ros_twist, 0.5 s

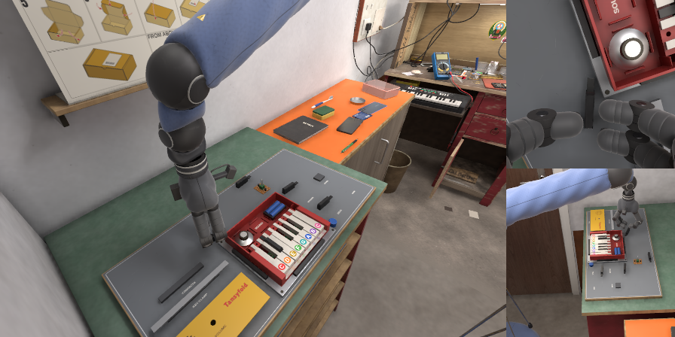R 858 -38 59, -2 0 -100, -65 76 1, 13, tips 0 -19 159, 15 17 160, -15 17 160. Camera 629 293 524, 25 -75 -60, -96 -29 -4

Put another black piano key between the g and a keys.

twist: {linear: {x: 0.005, y: 0.002, z: -0.009}, angular: {x: 0.00, y: -0.01, z: 0.03}}
gripper: {position: 0.013}
thumb: {thumb_x: 0.000, thumb_y: 0.000, thumb_z: 0.000}
index: {index_x: 0.000, index_y: 0.000, index_z: 0.000}
middle: {middle_x: 0.000, middle_y: 0.000, middle_z: 0.000}
